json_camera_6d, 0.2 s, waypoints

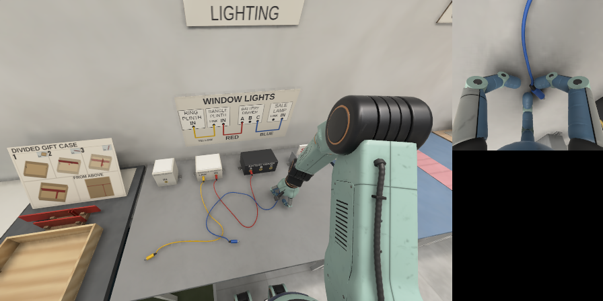R 282 238 776, -2 66 75, -17 -75 64, 25, tips 0 -21 132, 17 10 132, -17 10 132. Base. Head -9 43. Camera 704, 0 -73 -68
{"arm": {"position": [0.282, 0.238, 0.776], "rotation": [-0.986, 0.116, -0.122, -0.168, -0.746, 0.645], "gripper": 0.025, "thumb": [0.000, -0.021, 0.132], "index": [0.017, 0.010, 0.132], "middle": [-0.017, 0.010, 0.132]}, "base": [0.000, 0.000, 0.000], "head": [-0.163, 0.749]}

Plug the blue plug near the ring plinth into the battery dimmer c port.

{"arm": {"position": [0.285, 0.205, 0.748], "rotation": [-0.984, 0.122, -0.127, -0.176, -0.751, 0.636], "gripper": 0.025, "thumb": [0.000, -0.020, 0.132], "index": [0.017, 0.010, 0.133], "middle": [-0.017, 0.010, 0.132]}, "base": [0.000, 0.000, -0.001], "head": [-0.164, 0.748]}
